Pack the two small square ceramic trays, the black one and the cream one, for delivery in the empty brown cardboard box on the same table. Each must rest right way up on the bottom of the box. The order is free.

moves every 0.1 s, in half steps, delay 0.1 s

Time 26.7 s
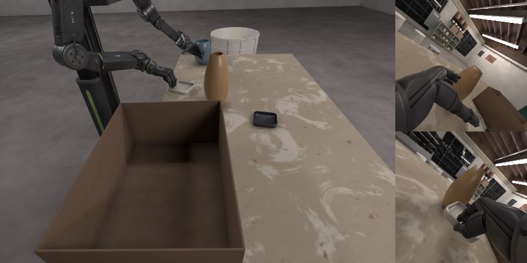C538 R466618493538593498590463478000t514533604i518546606m502542604r489539602l477539591e382562444 L491591531481509402402498519081t513510603i518411604m503411605r489410602l476412586e423553614

hold
Rt500535478i497470482
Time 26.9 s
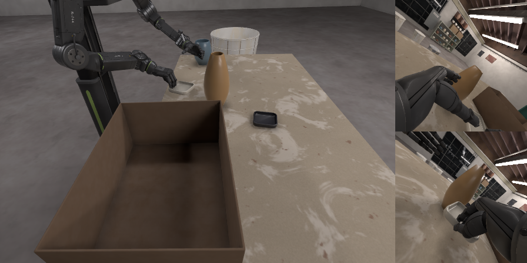C538 R466618493538593498590463478000t514533604i518546606m502542604r489539602l477539591e382562444 L491591531481509402402498519081t513510603i518411604m503411605r489410602l476412586e423553614

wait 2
R497482486501496498500
R500464468501492498500
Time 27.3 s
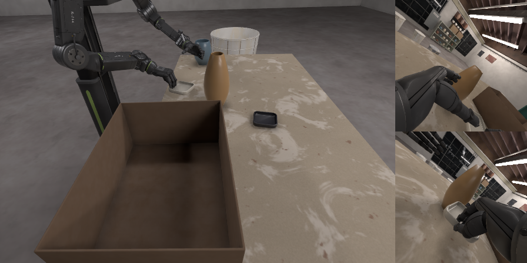C538 R466618493538593498590463478000t514533604i518546606m502542604r489539602l477539591e382562444 L491591531481509402402498519081t513510603i518411604m503411605r489410602l476412586e423553614

R501442445500490500500
R503428427500488500500e501454406
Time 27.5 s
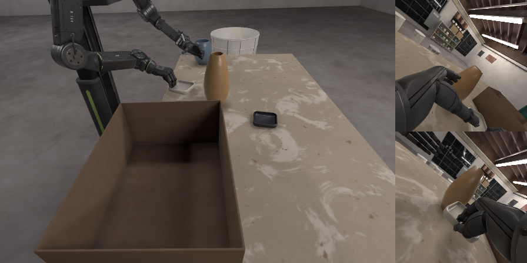C538 R466615492538593499591463480000t514533604i518546606m502542604r489539602l477539591e381561441 L491591531481509402402498519081t513510603i518411604m503411605r489410602l476412586e423553614

R506418412500486500500e505440392
R507414404500488500500e510426386
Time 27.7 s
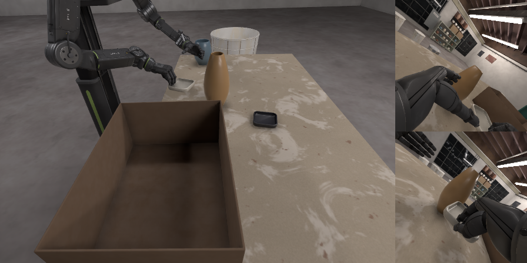C538 R466610486537593500591463483000t514533604i518545606m502542604r489539602l477539591e381557433 L491591531481509402402498519081t513510603i518411604m503411605r489410602l476412586e423553614

R509414397500490500500t499535479m502494497r501497499l501499499e512414387
R511418394e515404392
